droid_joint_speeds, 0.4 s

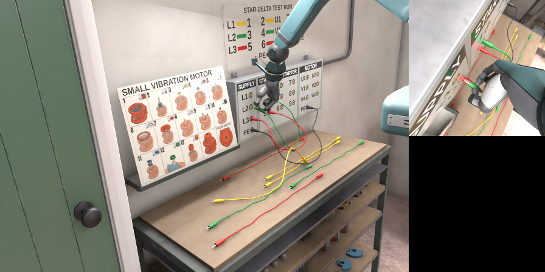R joints -2 41 100 27 104, 638 52 1114, 30 60 -75, -2 -78 -63, 0, tips 19 35 106, 19 56 108, 6 45 62. Torso joints 870. Camera -183 1025 1472, 72 -61 -33, -66 -74 -9

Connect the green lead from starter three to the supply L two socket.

[0.00, 0.04, -0.09, 0.06, 0.01, 1.00, 0.000, 0.000, 0.000, 0.000, 0.000, 0.000, 0.000, 0.000, 0.000, 0.000]
